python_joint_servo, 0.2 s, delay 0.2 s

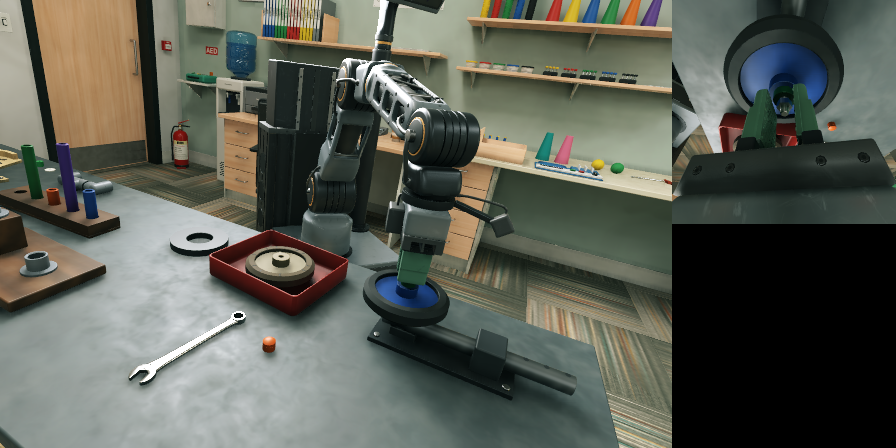R joints 11 22 81 0 77 111, 540 -94 117, 0 0 -100, 84 -54 1, 21. Torso joints 286. Base. Camera 905 -419 366, -82 43 -38, 42 90 11
arm.servo_j([0.193, 0.390, 1.410, -0.004, 1.338, 1.945])
arm.gripper.move(0.021)
torso.move(0.286)
base.move(0.000, 0.000, 0.000)

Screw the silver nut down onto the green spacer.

arm.servo_j([0.194, 0.388, 1.411, 0.000, 1.336, 1.051])
